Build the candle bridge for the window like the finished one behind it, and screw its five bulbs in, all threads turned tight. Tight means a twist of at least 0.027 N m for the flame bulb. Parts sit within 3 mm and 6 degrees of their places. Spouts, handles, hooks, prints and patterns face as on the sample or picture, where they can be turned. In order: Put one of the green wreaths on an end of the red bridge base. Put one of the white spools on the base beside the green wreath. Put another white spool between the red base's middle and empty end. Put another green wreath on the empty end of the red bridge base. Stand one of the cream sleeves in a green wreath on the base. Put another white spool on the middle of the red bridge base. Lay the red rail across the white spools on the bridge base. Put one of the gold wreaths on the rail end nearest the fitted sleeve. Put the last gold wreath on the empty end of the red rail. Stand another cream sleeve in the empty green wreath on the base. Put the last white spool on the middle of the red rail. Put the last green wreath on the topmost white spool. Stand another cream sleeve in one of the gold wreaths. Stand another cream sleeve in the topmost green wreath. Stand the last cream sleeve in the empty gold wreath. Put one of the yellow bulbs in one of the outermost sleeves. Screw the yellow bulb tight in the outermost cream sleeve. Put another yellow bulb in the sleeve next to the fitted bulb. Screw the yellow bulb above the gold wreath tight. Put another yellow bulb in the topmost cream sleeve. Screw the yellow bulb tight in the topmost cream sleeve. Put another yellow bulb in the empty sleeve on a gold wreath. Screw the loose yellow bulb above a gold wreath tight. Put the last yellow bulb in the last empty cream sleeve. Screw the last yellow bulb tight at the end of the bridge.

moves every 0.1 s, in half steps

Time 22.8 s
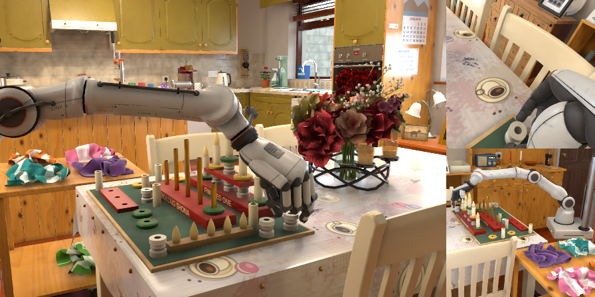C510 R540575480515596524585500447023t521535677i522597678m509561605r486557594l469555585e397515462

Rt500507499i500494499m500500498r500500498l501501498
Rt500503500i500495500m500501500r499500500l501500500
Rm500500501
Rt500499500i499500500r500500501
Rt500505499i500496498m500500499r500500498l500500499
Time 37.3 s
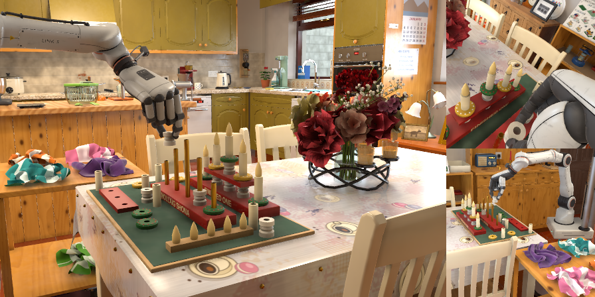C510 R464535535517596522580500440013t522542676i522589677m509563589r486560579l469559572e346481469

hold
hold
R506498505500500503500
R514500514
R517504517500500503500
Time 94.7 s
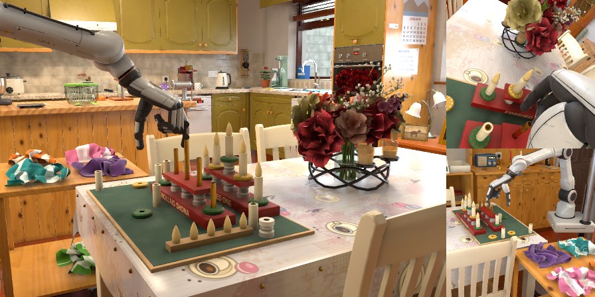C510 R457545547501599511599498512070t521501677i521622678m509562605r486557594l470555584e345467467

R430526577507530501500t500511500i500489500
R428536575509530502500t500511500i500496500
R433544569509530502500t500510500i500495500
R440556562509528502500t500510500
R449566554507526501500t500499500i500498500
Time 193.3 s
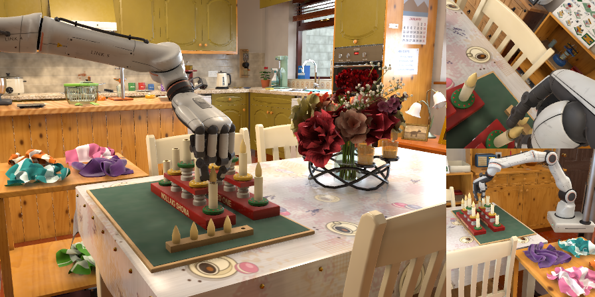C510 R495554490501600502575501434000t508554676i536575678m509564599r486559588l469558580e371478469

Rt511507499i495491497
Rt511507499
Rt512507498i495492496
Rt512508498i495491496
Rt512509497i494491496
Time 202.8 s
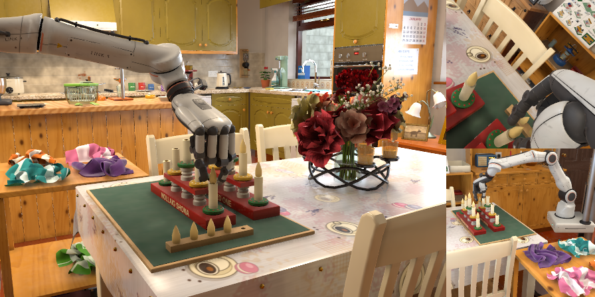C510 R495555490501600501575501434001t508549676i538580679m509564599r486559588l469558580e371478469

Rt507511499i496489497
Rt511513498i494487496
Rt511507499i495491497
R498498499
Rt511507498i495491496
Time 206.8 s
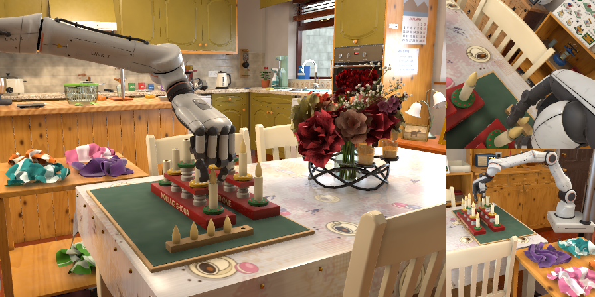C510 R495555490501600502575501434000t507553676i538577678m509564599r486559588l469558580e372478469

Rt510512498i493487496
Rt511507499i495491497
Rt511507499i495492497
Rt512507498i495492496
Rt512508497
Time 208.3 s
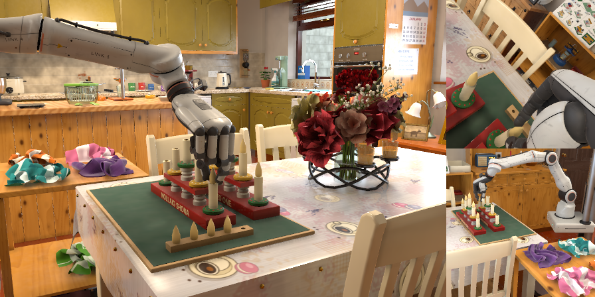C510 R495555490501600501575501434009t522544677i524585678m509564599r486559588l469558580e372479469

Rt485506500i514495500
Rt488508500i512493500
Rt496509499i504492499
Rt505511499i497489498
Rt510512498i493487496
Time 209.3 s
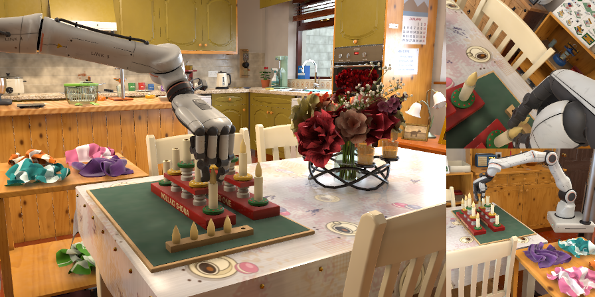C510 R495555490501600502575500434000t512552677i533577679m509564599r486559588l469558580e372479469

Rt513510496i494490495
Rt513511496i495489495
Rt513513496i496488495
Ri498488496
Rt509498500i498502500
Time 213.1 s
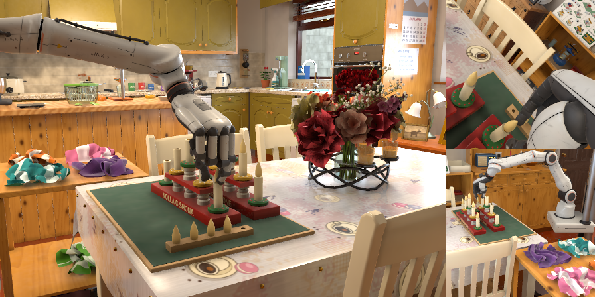C510 R495555490501600501575501434016t521540676i522592678m509562605r486558593l470555585e372478469

hold
hold
hold
R498492499
R498478499
R498464499
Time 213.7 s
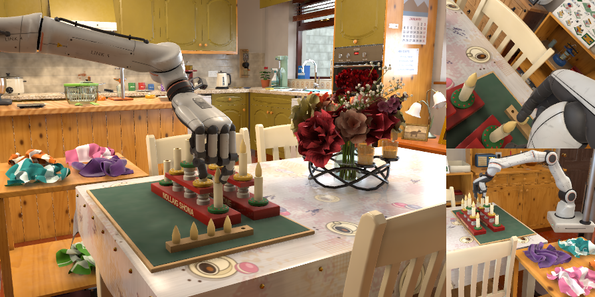C510 R495553490501600502575501434024t521535676i522598678m509562605r486558594l470555585e371478469

R498460496
R503468487500502500500
R510486467500504500500
R517510443500506500500
R524532423499506502500
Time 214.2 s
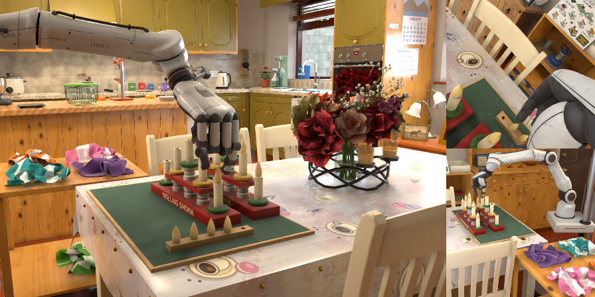C510 R497548483501600501573500432024t521535676i522598678m509562605r486558594l470555585e372478467

R527546416497506500500
R524554423498506499500
R515552445498506499500
R507544470
R502526488
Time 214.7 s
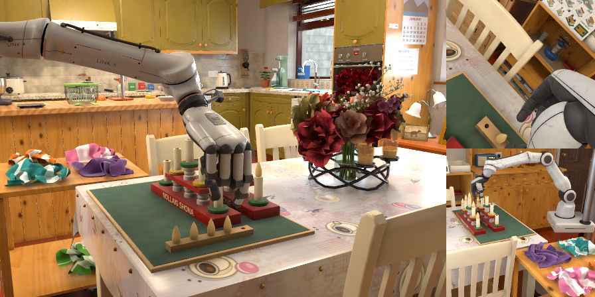C510 R503561467500600500570500428024t521535676i522598678m509562605r486558594l470555585e377481463

R500510497
hold
R497498500500502500500
hold
R498498499
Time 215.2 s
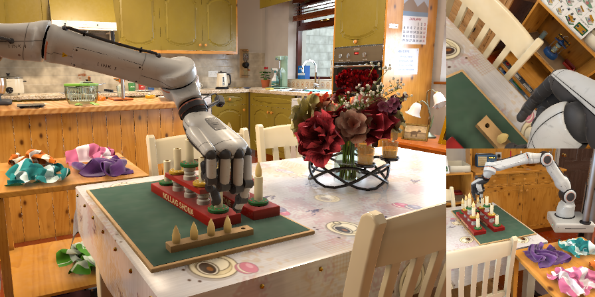C510 R503563466500600500569500428024t521535676i522598678m509562605r486558594l470555585e378481463

R498502499
R500510500
R499522502
R499536502
R497540500
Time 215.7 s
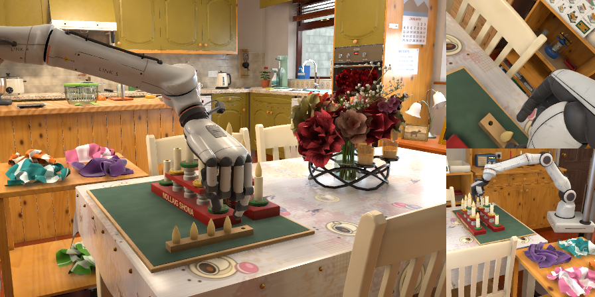C510 R503568467500600500569500428024t521535676i522598678m509562605r486558594l470555585e379482463

R498536499
R498526499
R498518499
R498510499
hold
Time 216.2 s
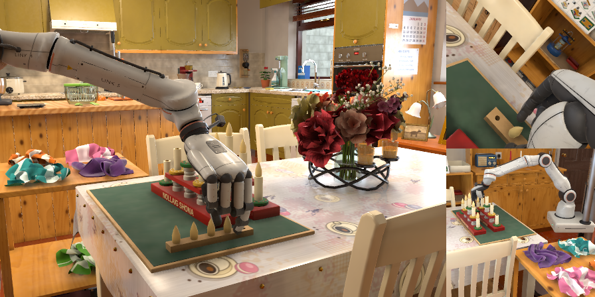C510 R503575467500600500569500428024t521535676i522598678m509562605r486558594l470555585e380484464

hold
R498498499
hold
Rt501505500i500496500
Rt500511500i500490500
Rt500512500i500489500
Rt500510500i501488500
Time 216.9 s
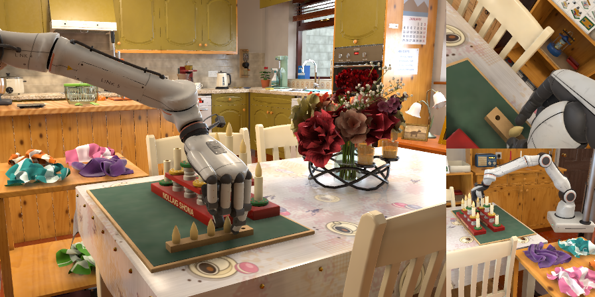C510 R503576467500600500569500428008t521545676i522588678m509562605r486558594l470555585e380484464

Rt500499500i500498500
Rt501504499i501495499m500500499r500500499l500501498
Rt500502500i500496500m500500501r500499500l500501500
hold
Rt500499500i500499500
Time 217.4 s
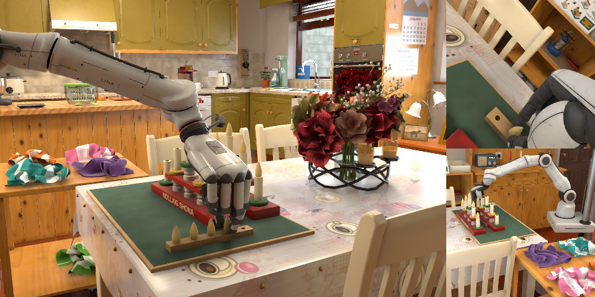C510 R504576467500600500569500428004t521547677i522583679m509562606r486557594l469556585e380484464

Rt501505498i501496497m500500497r500501498l501500498
Rt501510497i502491496m500499495r500500496l501501496
Rt501512497i501491497r500500496
R498492499m500500495r500500496l501501496
R498480499i501490497m500500495r499500496l501501497
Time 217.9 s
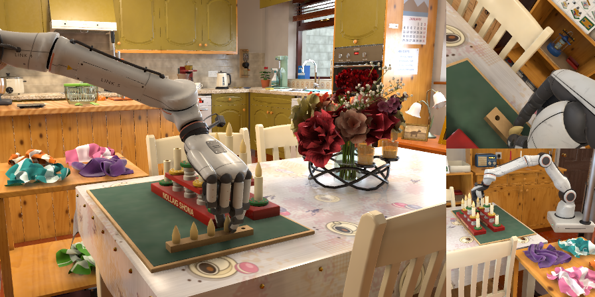C510 R503575467500600500569500428002t522549676i523582678m509562600r486557588l470557580e380484464

R497460500r499500496l500501497
R496438502m500500496r500501496l500500497
R492420512m500500496r500501496l500501497
R487412531
R478416550m500500496r500501497l500501497
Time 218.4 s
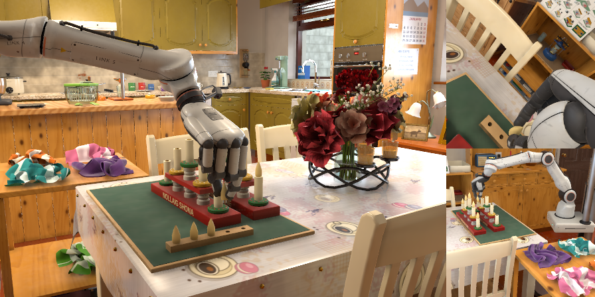C510 R501556471500600500569500428002t521549676i523582677m509562594r486558583l469559575e376481464

R472422560500500500500
R469430568m500501496r499502498l500501497
R466440574
R464446580m500502498r499502498
R463452584
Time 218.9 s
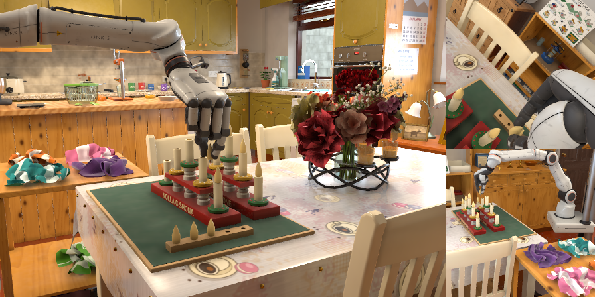C510 R493539492501600500569499427003t521549676i523582677m509564590r485560580l469560572e371479470

R464464580
R467480572
R477498551
R487512528
R494514510
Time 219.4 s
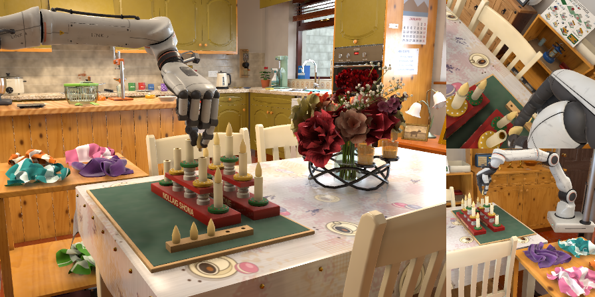C510 R487537506501600500569499427003t521549676i523582677m509564589r485560579l469560572e370480476

hold
hold
R497498497
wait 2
R503500503
R506502508502500501500
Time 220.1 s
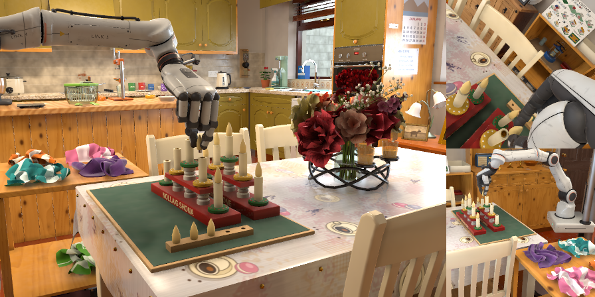C510 R487538507500600500569500428003t521549676i523582677m509564589r485560579l469560572e371480476

R506506508
R505508504502500501500
R501508498
R500506494
R498504496
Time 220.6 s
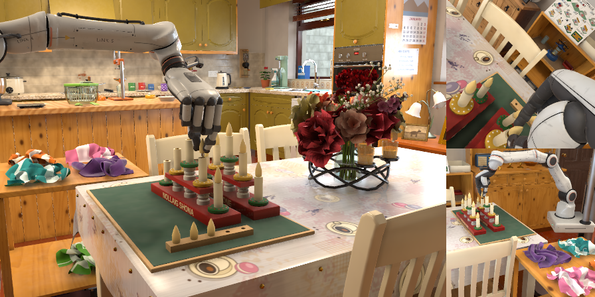C510 R488540508499600501569501427003t521549676i523582677m509564589r485560579l469560572e372482477

R498504496
R498504496
R498504499
hold
hold
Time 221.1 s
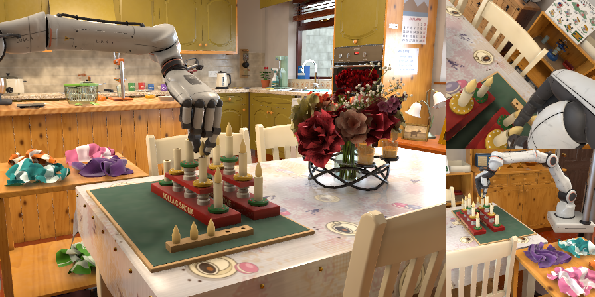C510 R488541508499600501569501427003t521549676i523582677m509564589r485560579l469560572e372482477

Rt502512497i502489497m500500501r500500501l500500501
Rt500500499i500500499m500500502r500499502l500499502
Rt499495500i500505500m500499504r500499503l501499503
Rt496496500i504504500m500499504r500499503
Rt490499500i509500500m500500504r500500503l501500502
Rt487505500i513495500l500500502
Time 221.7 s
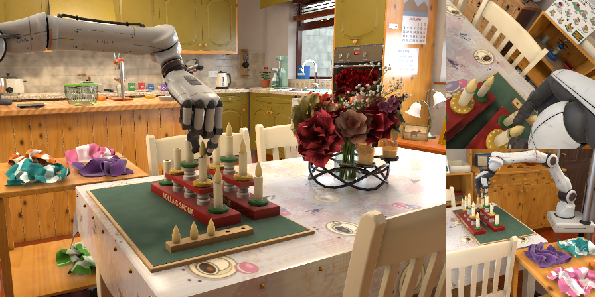C510 R488542508499600501569501428008t516546676i527586678m509563594r486559584l469559575e372482477

Rt488508500i511493500m500500502r500500502
Rt495508500i505492500m500500502r500499502l501499502
Rt504510499i498490498
Rt510512498i494488496r500500502
Rt512508499i495491497m500500501r500500501l500500501
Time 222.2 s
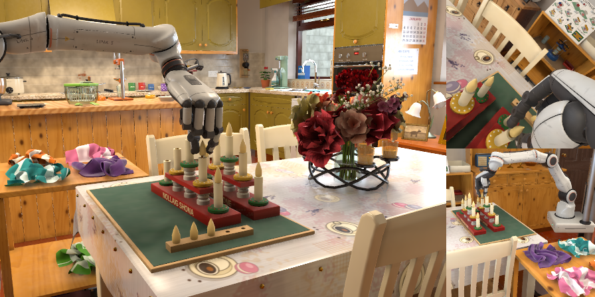C510 R488542508499600501569501427000t508556676i535576677m509564597r486558586l469558578e372482477

Ri496492497
Rt511506499i496492497m500500501r500500501
Rt511507498i495491496
Rt512508497i495491496m500500501
R497498497t512510496i495490495
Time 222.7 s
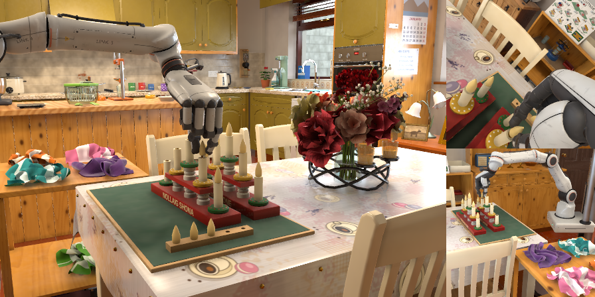C510 R488542508499600501569501427000t512553677i532579678m509564598r486559588l469558579e372482477

Rt511511496i495489495
Rt510512496i495488495
Rt509513496
Rt503499500i498500500l501500501
Rt501497499i500503500
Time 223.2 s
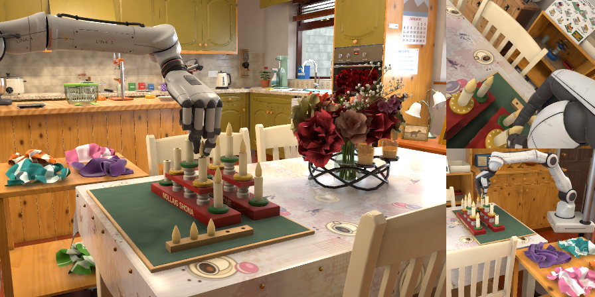C510 R488542508499600501569501427003t522549677i522583678m509564599r486559588l469558579e372482477

Rt500495500i499505500
Rt498497499i501503499
Rt492499500i506501500
Rt487504500i512497500
Rt485507500i513493500
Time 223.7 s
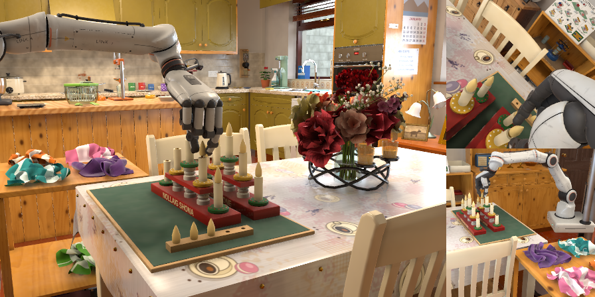C510 R488542508499600501569501428008t517545676i526586678m509564599r486559588l469558579e372482477

Rt491508500i509492500
Rt500509499i501491498
Rt508512499i495489497
Rt511512498i494488496
Rt510506500i495491498
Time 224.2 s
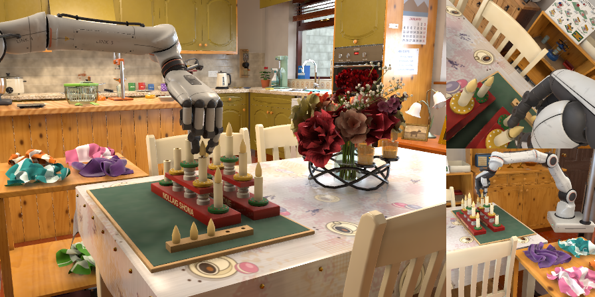C510 R488542508499600501569501428000t509556676i535577677m509564599r486559588l469558579e372482477

Rt511506499i496492497
Rt511507498i496492496
Rt511508497i495491495
Rt512509496i495490495
Rt512510496i495489495
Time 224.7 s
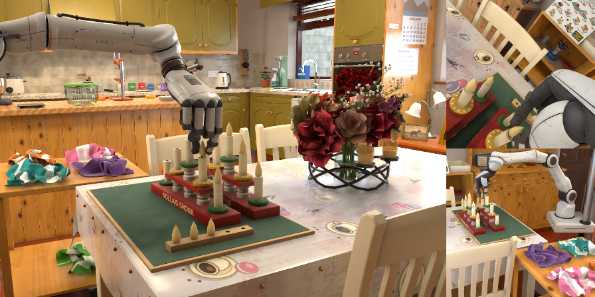C510 R488542508499600501569501427000t514552676i529581678m509564599r486559588l469558579e372482477

Rt511512496i496488496
R498498499
Rt508514496i499487496
Rt502498500i498501500
Rt502495499i499504499
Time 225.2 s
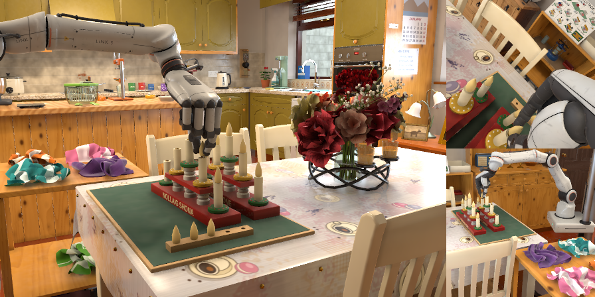C510 R488542508499600501569501427002t521550677i523582678m509564599r486559588l469558579e372482477

Rt500495499i499505499
Rt495497500i504503500
Rt489502500i510499500
Rt485506500i514494500
Rt487508500i511492500
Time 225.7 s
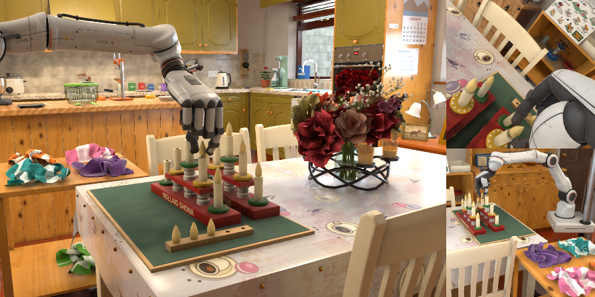C510 R488542508499600501569501428006t511547676i532584677m509564599r486559588l469558579e372482477

Rt496509500i504492500
Rt505511499i497490498
Rt511513498i494487496
Rt511507499i495491497
Rt511506499i496492497
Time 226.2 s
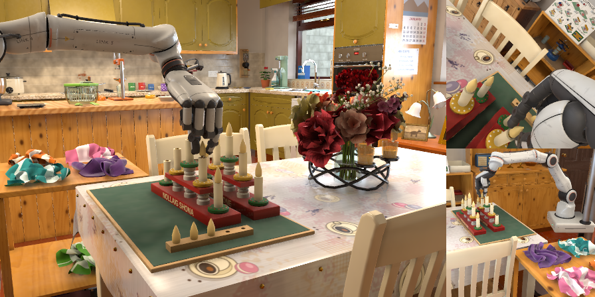C510 R488542508499600501569501427000t509556676i534577678m509564599r486559588l469558579e372482477

Ri496492496
Rt511508498i495491496
Rt512509497i495491496
Rt512509496i495490495
Rt512511495i495489495
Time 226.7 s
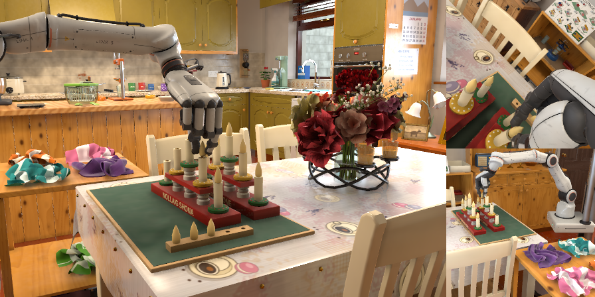C510 R488542508499600501569501427000t515551677i529581678m509564599r486559588l469558579e372482477

Rt511513495i496488495
hold
Rt503499500i499501500
Rt501497500i499504500
Rt501495500i499505500
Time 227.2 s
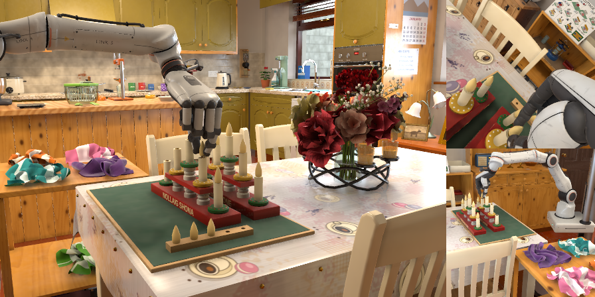C510 R488542508499600501569501427004t521548676i523583678m509564599r486559588l469558579e372482477

R498498499t498497500i502503500
Rt492500500i508500500
Rt486505500i513496500
Rt486508500i513493500
Rt492508499i507492499
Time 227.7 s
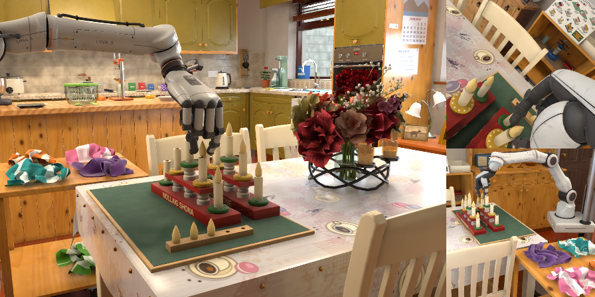C510 R488542508499600501569501428003t508549677i535583678m509564599r486559588l469558579e372482477

Rt501510499i499491498
Rt509512498i494488497
Rt511512498i494488496
Rt511506499i496492497
Rt511506499i496492497
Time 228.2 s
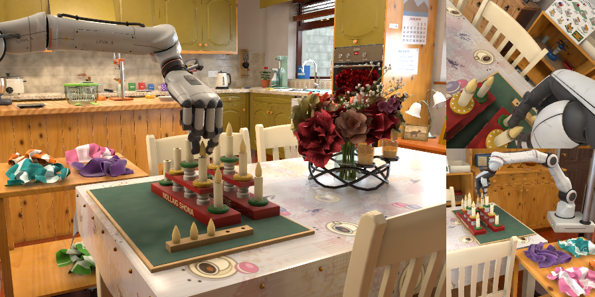C510 R488542508499600501569501427000t509556676i534577678m509564599r486559588l469558579e372482477

Rt512506498i496492496
Rt512508497i495491496
Rt512509496i495490495
Rt512511496i495489495
Rt511512496i495488496
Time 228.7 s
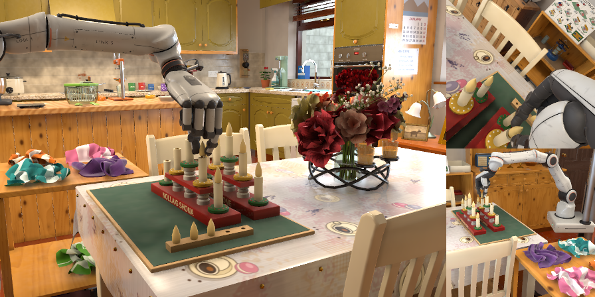C510 R488542508499600501569501427000t515551676i529581678m509564599r486559588l469558579e372482477

Rt510513496
Ri499487496
Rt502498500i500502500
Rt501495499i500505499
Rt499495499
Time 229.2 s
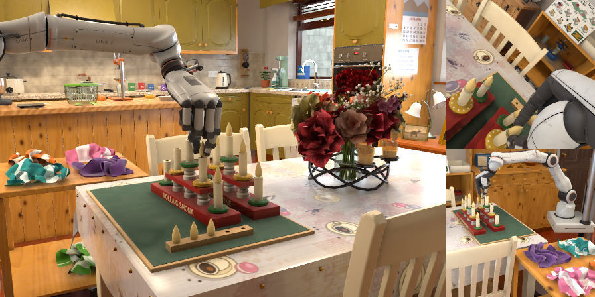C510 R488542508499600501569501427005t522547676i523584678m509564599r486559588l469558579e372482477

R498500499t494498500i505502500
Rt487503500i510498500
Rt485507500i513494500
Rt490509500i510492500
Rt498509499i503492499
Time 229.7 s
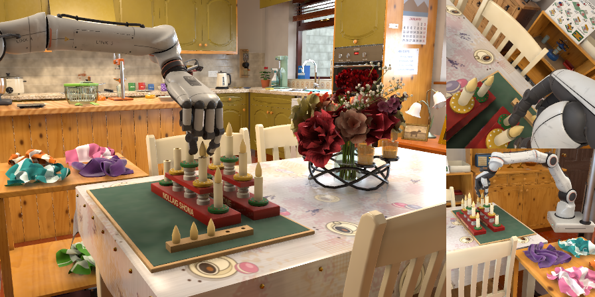C510 R488542508499600501569501428000t506551676i536581678m509564599r486559588l469558579e372482477

Rt506511499i496489498
Rt510512498i494487496
Rt511506499i495491497
R498498499
Rt511506498i496492496
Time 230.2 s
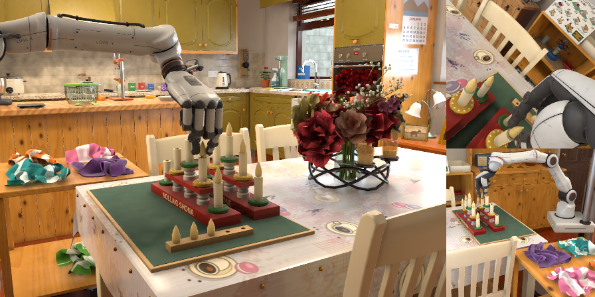C510 R488542508499600501569501427000t510555676i534577678m509564599r486559588l469558579e372482477

Rt511508498i495491496
Rt512509497i495491495
Rt512510496i495490495
Rt512511496i495489495
Rt511512496
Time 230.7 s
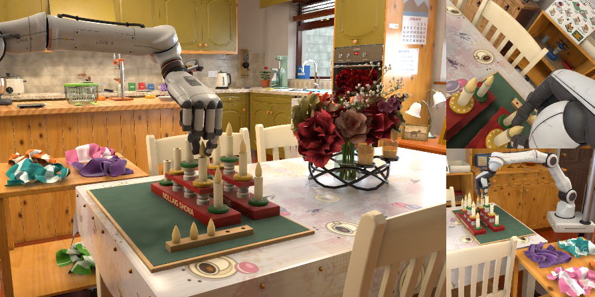C510 R488542508499600501569501427001t517551676i526582678m509564599r486559588l469558579e372482477

hold
Rt504499500i499501500
Rt502496500i499504500
Rt501495500i499504500
Rt497497500i503503500
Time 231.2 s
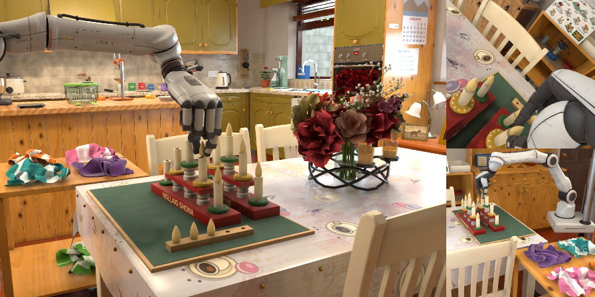C510 R488542508499600501569501428007t522547676i522585677m509564599r486559588l469558579e372482477

Rt490500500i509500500
Rt485505500i513495500
Rt486508500i512493500
Rt494509499i505492499
Rt503511499i498490498
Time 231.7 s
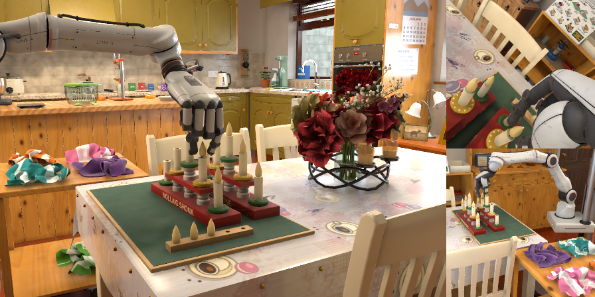C510 R488542508499600501569501428000t505552676i537580677m509564599r486559588l469558579e372482477

Rt510512498i494487497
Rt512507500i495491498
Rt511506499
Rt511507498i496492496
Rt511508498i495492496
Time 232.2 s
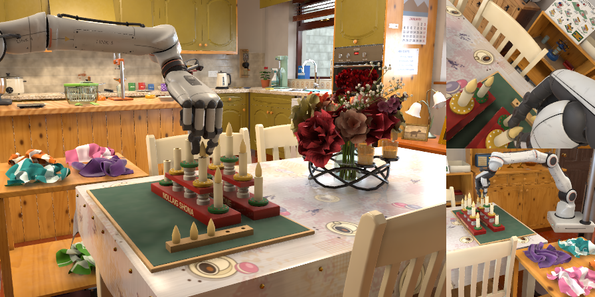C510 R488542508499600501569501427000t511554677i533577678m509564599r486559588l469558579e372482477

Rt511508497i495491495
Rt512510496i495490495
Rt512511495i496489495
Ri496488496
Rt510513496
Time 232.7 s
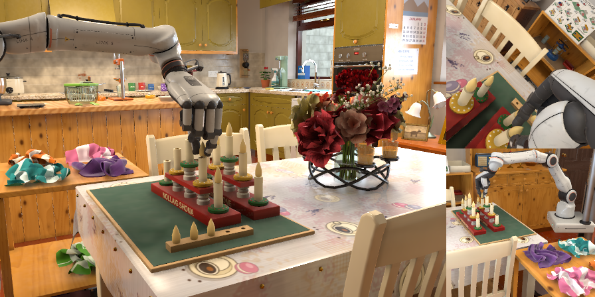C510 R488542508499600501569501427002t518550676i525582678m509564599r486559588l469558579e372482477

Rt504500500i498501500
Rt502498500i499503500
Rt501496500i499505500
R498498499t499496499i501503499
Rt493499500i507501500
